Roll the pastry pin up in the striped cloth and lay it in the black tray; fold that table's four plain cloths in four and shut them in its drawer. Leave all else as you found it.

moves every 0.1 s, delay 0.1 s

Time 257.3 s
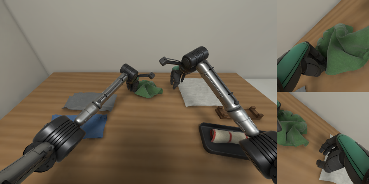C541 R548591370500600500508500600022t515528624i521565625m504565626r487565622l472567609e587581281 L497613387500600502492502400000t513460624i519448626m504455624r487453622l472451609e446578293 E500535

L492491499
L492492499
L492492499
L493494499
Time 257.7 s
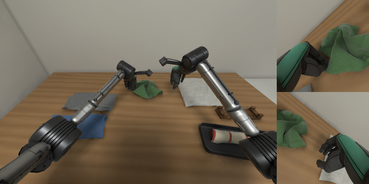C541 R548591370500600500508500600022t515528624i521565625m504565626r487565622l472567609e587581281 L493610387500600501492501400000t513460624i519448626m504455624r487453622l472451609e444578293 E500535

L494495499
L496496499
L497497499
hold
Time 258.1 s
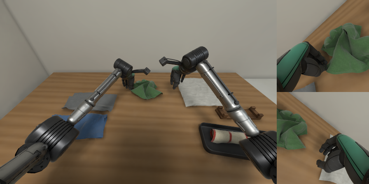C541 R548591370500600500508500600022t515528624i521565625m504565626r487565622l472567609e587581281 L491608387500600501492501400000t513460624i519448626m504455624r487453622l472451609e442579293 E500535

hold
hold
L498499500
L496498499
L493497498
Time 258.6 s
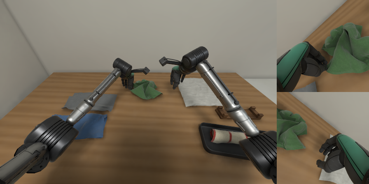C541 R548591370500600500508500600022t515528624i521565625m504565626r487565622l472567609e587581281 L490607387500600501492501400000t513460624i519448626m504455624r487453622l472451609e441579293 E500535

L491496498
L489494497
L487494497
L486494497
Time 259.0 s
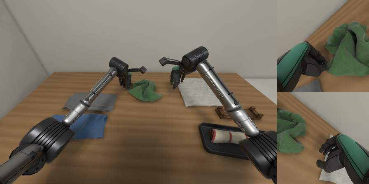C541 R548591370500600500508500600022t515528624i521565625m504565626r487565622l472567609e587581281 L485605386500600502493502400000t513460624i519448626m504455624r487453622l472451609e438579292 E500535

L486494497
L487495497
L490496497
L492497498499500500500
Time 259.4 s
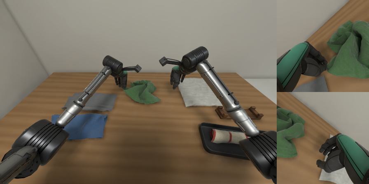C541 R548591370500600500508500600022t515528624i521565625m504565626r487565622l472567609e587581281 L480603385500600502492502400000t513460624i519448626m504455624r487453622l472451609e434580291 E500535

L495497498
hold
L499499500
hold
